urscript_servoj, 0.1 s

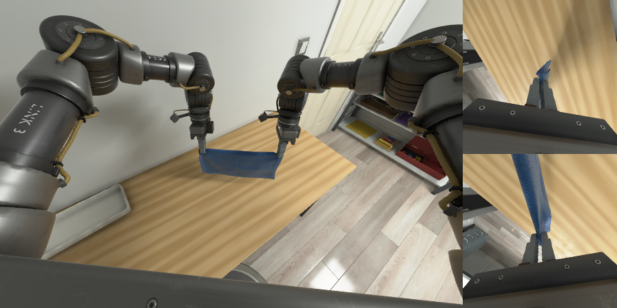R joints 105 9 -121 77 -71 34 65, 547 -144 227, -26 0 -97, 97 0 -26, 8. L joints 105 11 -122 79 -71 34 65, 544 153 226, -26 0 -97, 97 0 -26, 5. Torso joints 776. Base. Head 5 50. Camera 128 7 707, 64 5 -77, 9 -100 0
servoj([1.8298, 0.1643, -2.1197, 1.3382, -1.2467, 0.6015, 1.1312]) # right
rq_move(235) # right
servoj([1.8343, 0.1915, -2.1220, 1.3708, -1.2397, 0.5895, 1.1373]) # left
rq_move(243) # left
set_torso([0.776])
set_base([0.000, 0.000, 0.0000])
set_head([0.0856, 0.8737])

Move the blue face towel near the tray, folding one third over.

servoj([1.8304, 0.1675, -2.1187, 1.3426, -1.2460, 0.5983, 1.1325]) # right
rq_move(243) # right
servoj([1.8349, 0.1897, -2.1217, 1.3711, -1.2415, 0.5889, 1.1403]) # left
rq_move(245) # left
set_base([0.001, 0.000, 0.1184])
set_head([0.0867, 0.8734])
